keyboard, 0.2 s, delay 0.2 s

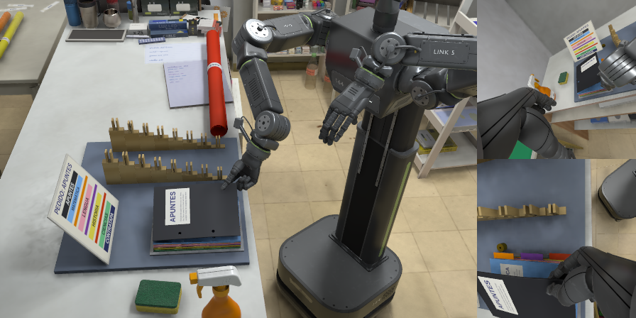R -25 896 916, -68 31 -66, 10 94 34, 0, tips 13 34 103, 20 42 105, 5 43 105, -9 35 47, -18 35 42. L 237 684 894, 0 100 0, 80 0 60, 81, tips 13 10 103, 18 -89 104, 3 -90 105, -11 -90 102, -24 -88 86. Base. Camera 990, 1 66 75, 100 -1 0

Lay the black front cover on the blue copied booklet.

R> f3 i2 index 0 -1 -1 ring 0 2 0
